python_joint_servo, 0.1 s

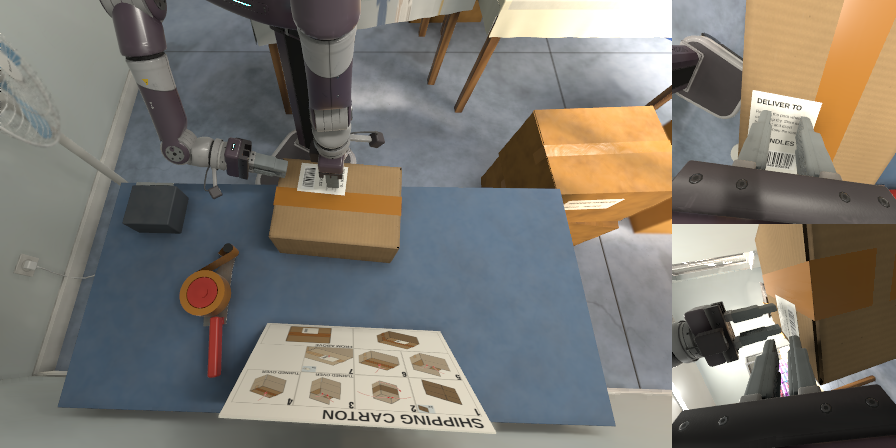R joints -33 78 46 27 -90 -73 -60, 332 244 171, -41 87 -27, 12 -24 -96, 14. L joints 37 40 37 109 -1 -7 -101, 281 355 161, 1 0 -100, 90 43 1, 30. Torso joints 912. Base. Camera 581 558 825, -28 -19 -94, -52 85 -2
right.servo_j([-0.579, 1.363, 0.801, 0.467, -1.578, -1.267, -1.053])
right.gripper.move(0.014)
left.servo_j([0.645, 0.697, 0.650, 1.897, -0.015, -0.116, -1.760])
left.gripper.move(0.030)
torso.move(0.912)
base.move(0.000, 0.000, 0.000)

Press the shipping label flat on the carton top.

right.servo_j([-0.503, 1.199, 0.888, 0.559, -1.665, -1.266, -1.064])
right.gripper.move(0.049)
left.servo_j([0.582, 0.685, 0.654, 1.913, -0.023, -0.126, -1.688])
